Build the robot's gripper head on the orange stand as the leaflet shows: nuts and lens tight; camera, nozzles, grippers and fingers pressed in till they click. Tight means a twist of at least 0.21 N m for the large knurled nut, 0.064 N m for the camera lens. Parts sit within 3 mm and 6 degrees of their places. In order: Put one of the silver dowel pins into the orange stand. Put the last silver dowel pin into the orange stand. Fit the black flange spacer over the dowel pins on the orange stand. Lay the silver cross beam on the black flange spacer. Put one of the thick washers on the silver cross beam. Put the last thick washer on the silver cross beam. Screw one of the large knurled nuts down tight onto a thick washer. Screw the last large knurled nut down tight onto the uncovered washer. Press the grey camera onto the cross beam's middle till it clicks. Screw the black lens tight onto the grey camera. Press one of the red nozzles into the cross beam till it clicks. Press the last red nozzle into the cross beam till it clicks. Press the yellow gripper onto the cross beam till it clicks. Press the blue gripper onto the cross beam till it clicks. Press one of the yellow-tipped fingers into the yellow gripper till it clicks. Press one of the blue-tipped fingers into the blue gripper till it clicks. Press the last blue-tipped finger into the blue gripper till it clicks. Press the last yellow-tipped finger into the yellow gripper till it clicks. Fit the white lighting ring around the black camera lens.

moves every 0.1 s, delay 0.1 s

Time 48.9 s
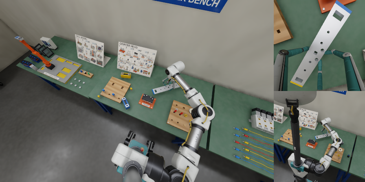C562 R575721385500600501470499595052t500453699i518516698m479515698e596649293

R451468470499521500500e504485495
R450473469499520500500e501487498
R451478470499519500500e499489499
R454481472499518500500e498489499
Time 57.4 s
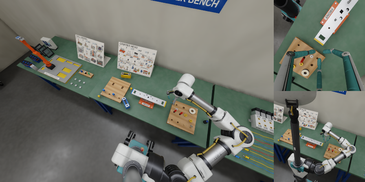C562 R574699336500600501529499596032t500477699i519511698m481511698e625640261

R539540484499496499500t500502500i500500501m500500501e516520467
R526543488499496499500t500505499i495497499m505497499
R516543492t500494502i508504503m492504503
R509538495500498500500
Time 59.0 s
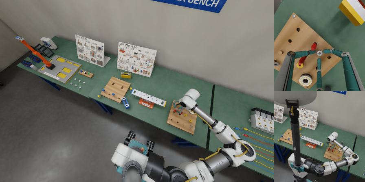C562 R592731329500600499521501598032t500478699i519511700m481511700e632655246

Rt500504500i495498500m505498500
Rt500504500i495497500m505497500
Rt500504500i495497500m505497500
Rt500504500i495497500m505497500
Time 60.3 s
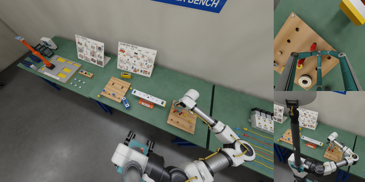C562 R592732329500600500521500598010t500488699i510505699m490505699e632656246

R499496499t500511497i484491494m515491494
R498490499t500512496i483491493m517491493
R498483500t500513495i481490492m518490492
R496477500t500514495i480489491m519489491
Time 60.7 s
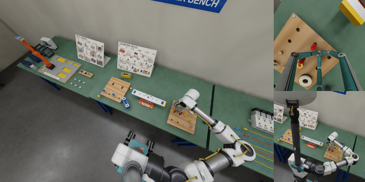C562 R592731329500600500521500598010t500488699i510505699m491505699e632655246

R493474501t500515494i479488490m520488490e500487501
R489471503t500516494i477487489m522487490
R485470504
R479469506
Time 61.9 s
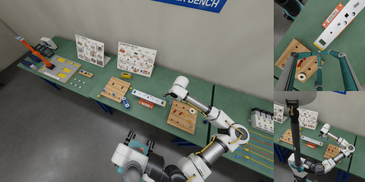C562 R563705338500600500522500597010t500488698i510505699m491506699e622642266

R454493514
R457495513
R460497511
R464498510e479495521
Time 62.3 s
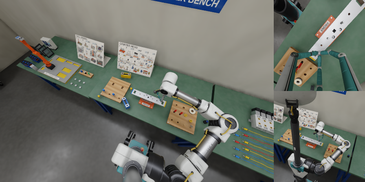C562 R547703343500600499523501597010t500488698i510505699m491506699e613640278

R468500509
R472501508501501500500
R477505507
R483508505
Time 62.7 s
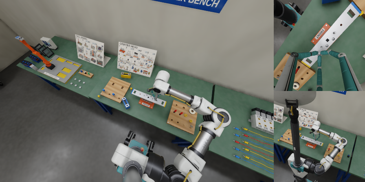C562 R537703346500600500524500597010t500488698i510506699m491506699e605638285

R489510502
R495510500
R498507500
hold
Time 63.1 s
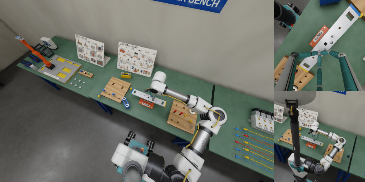C562 R533707347500600500524500597010t500488698i510506699m491506699e603640288

hold
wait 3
R499500499
R499501499
R499503499
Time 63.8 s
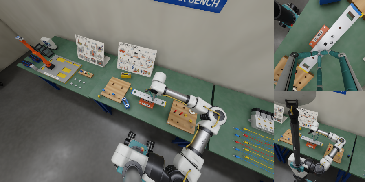C562 R533707347500600500524500597010t500488698i510506699m491506699e603641288

R499503499
R498503499
R498502499
R498502500
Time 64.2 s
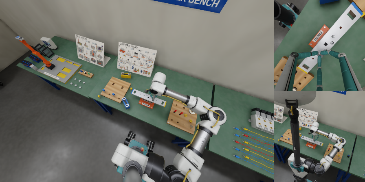C562 R533709347500600500524500597010t500488698i510506699m491506699e603641288

R499503499
R499504499
R499505499
R499505499
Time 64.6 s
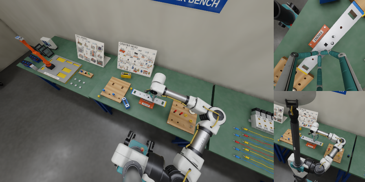C562 R533710347500600500524500597010t500488698i510506699m491506699e603642288

R499505500
R499504499
R499503499
R499502499
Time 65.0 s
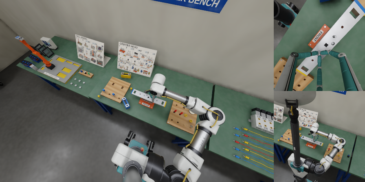C562 R533712347500600500524500597010t500488698i510506699m491506699e603643288

R499502499
hold
R499499500
hold
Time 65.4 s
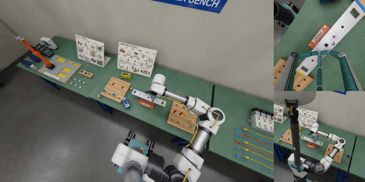C562 R534712347500600501524499597010t500488698i510506699m491506699e603644288

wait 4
Ri478488490m521487490
Rt500509496i485492493m514491493
Rt500498500i499500498m500499498
Rt500490501i508505500m491505500
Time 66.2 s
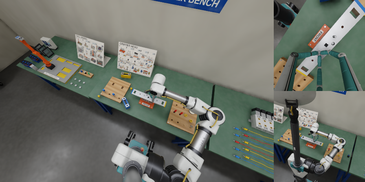C562 R534712347500600500524500597010t500488698i510505699m491506699e603644288

Rt500489502i510507501m489506501
Rt500492501
R498499499t500498500i503502500
Rm499500500
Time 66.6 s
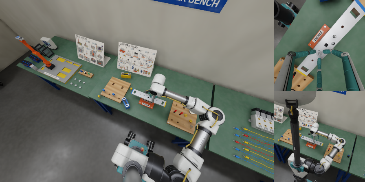C562 R534712347500600500524500597032t500477700i519511700m481511699e603644288

hold
hold
R502488497
R508478493
R522473484
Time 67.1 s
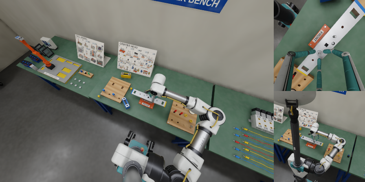C562 R534710347500600500524500597032t500477699i519511699m480511700e603643288

R535477474
R549484464499499500500
R558489458
R561495456e545501439
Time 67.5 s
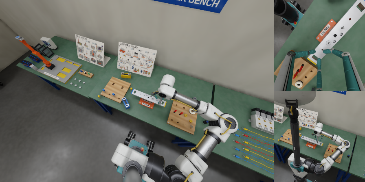C562 R548703337500600500523500597032t500477699i519511699m480511700e613640278

R562499455
R561504455
R561507455499499499500
R561510455
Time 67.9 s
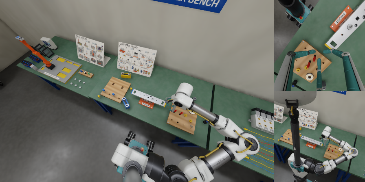C562 R570703322500600500523500597032t500477699i519511699m480511700e628641256

R561511456
R559514457e516511427
R557516459500499500500
R552518462
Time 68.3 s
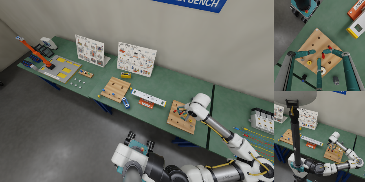C562 R590707309500600500522500598032t500477699i519511699m480511700e636646230

R547520465
R540522471
R534522475
R526523480
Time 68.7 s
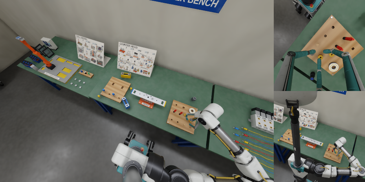C562 R609716295499600500521500598032t500477699i519511699m480511700e637650210

R519523485
R512521491
R506517495
R502510498
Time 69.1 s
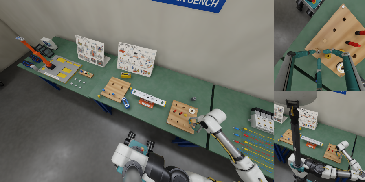C562 R616725291500600500521500598032t500477699i519511699m480511700e636652201

hold
R499500499
hold
hold
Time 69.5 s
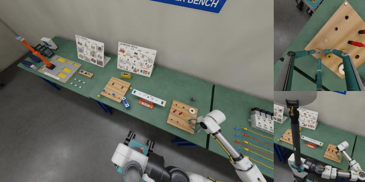C562 R617727290500600500521500598032t500477699i519511699m480511700e636653200

R499500499500486500500
R499501499500472500500
R499501499500460499500
R499501499500457499500
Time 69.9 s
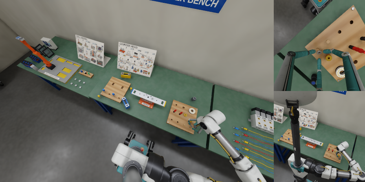C562 R617727290500600500501500600032t500477699i519511699m480511700e636653200

R499502499500459500500
R499503499500466500500
R499506499500478500500
R499508499
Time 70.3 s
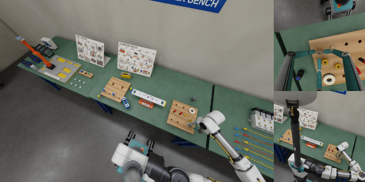C562 R617729290500600500455500589032t500477699i519511699m480511700e636654200

R499508499
R499507500
R501504501e500498500
R504501501
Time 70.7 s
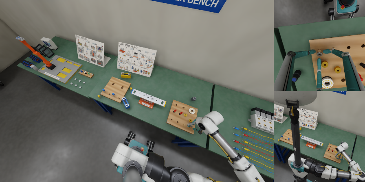C562 R617732290500600500450500587032t500477699i519511699m480511700e636655200

R507499502
R507498502
R506499503
R506498504
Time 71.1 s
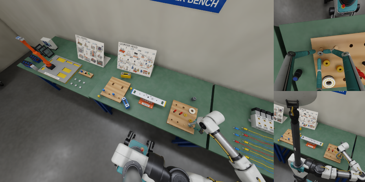C562 R619732290500600500450500587033t500477699i519511699m480511700e636654200

R505499503
R503499503
R499499501
R496498500
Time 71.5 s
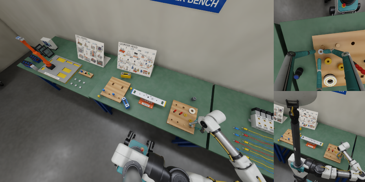C562 R621732292500600500450500587033t500477699i519511699m480511700e636654201

R495498499
hold
hold
hold
R499491500
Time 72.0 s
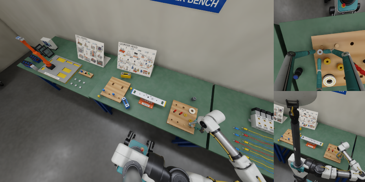C562 R621732292500600500450500587033t500477699i519511699m480511700e636654201

R499484499500501500500
R498483499500511500500
R496488497500522500500
R494493496500528500500
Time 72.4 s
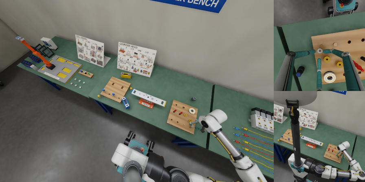C562 R621728291500600500457500590033t500477699i519511699m480511700e636653201

R494496496500528500500
R495498497500519500500
R497499498500510500500
hold
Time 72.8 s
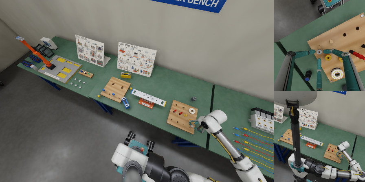C562 R619727290500600500485500599033t500477699i519511699m480511700e636653200

hold
R499498500
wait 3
R499498500
hold
hold
R499504500
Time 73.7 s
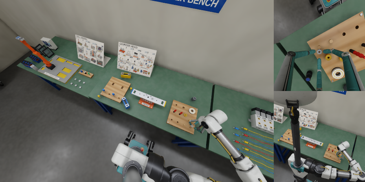C562 R619726290500600500486500599033t500477699i519511699m480511700e636653200

R499509500
R499512500
R499511500
R499508500
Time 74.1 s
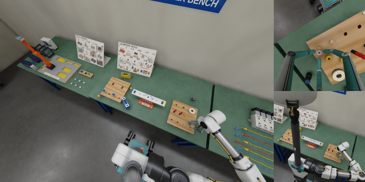C562 R619730290500600500486500599033t500477699i519511699m480511700e636654200

R498506500t500502500i498499500m503499500
R498504499t500505500i496498500m505498500
Ri496498500
Rt500505500i496498500m504497500
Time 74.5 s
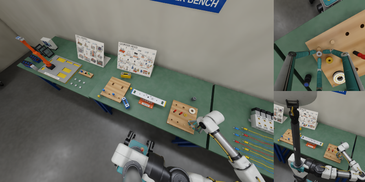C562 R619732291500600500486500599026t500481699i517510699m484510699e636654200

Rt500505500i496497500m504497500
Rt500505500m504497500
Rt500500501i496497500m504497500
Rt500504498i495497498m506497498
Rt500507497i492495496m509495496
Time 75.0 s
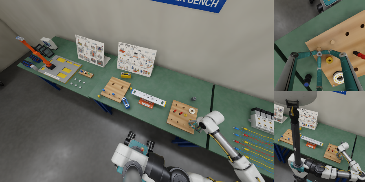C562 R619732291500600500486500599018t500485700i513508700m487508700e636654200

Rt500509497i491495496m510495496
hold
Ri491495497m509495497
R499500500t500507498i490494497m510494497
Rt500508498i489493496m511493496
R499499500t500509497i487493495m513492495
R499495500t500511496i486492494m514492494
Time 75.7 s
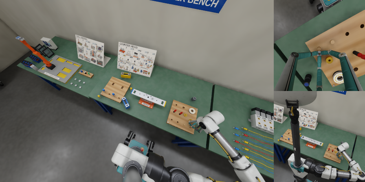C562 R619732291500600500486500599010t500489698i510506698m490506699e636654200

R498489500t500512496i485491494m516491494
R496482501t500513496i483490493m517490493
R493478502t500514495i482489492m519489492
R489476506t500515495i481488492m520489491
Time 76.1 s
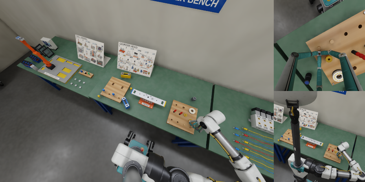C562 R619729291500600500486500599010t500489698i510506698m490506699e636654200

R484475510t500516494i480488491m521488490e502492513
R477476514
R472477516
R467479519
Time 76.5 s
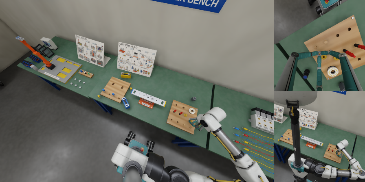C562 R614721294500600500486500599010t500489698i510506699m490506699e637651205

R464480521
R459481525
R455482527500501500500
R452484529e496490547
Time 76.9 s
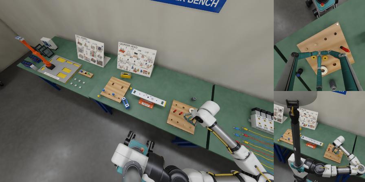C562 R602714301500600500486500599010t500489698i510506699m490506699e637649217

R450485530
R449486531
R448488530
R448489531
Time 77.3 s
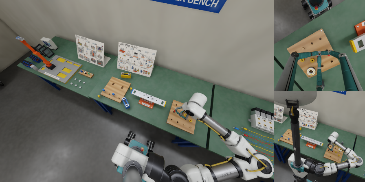C562 R585709312500600500487500599010t500489698i510507699m490506699e635646237

R448489531
R448491531e477490551
R448492531500501501500e474491550
R448493531
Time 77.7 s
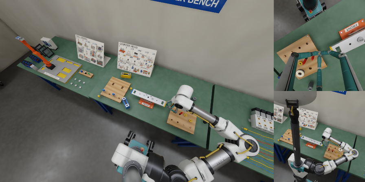C562 R567706323500600500487500599010t500489698i510507699m490506699e628643256

R447493531
R448494531
R448495531501500500500
R451496530
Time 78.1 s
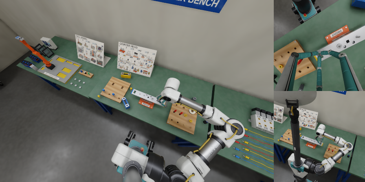C562 R548703334500600499488501599010t500489698i510507699m490506699e616640274

R453497528e464495535
R457497525
R460498523501501500500
R464499521
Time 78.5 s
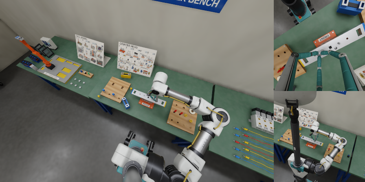C562 R532702344500600499488501599010t500489698i510507699m490506699e603638287

R467500520
R470500517
R473501515
R478504512
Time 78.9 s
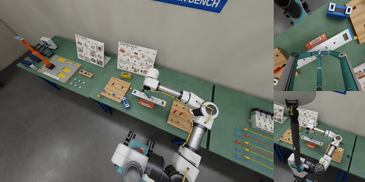C562 R520702351500600500489500599010t500489698i510507699m490506699e592638295

R483507509
R490509505
R495509502
R498506500
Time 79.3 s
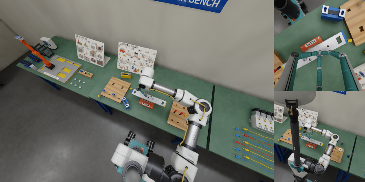C562 R514705355500600500489500599010t500489698i510507699m490506699e586640299

hold
hold
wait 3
R499500499
hold
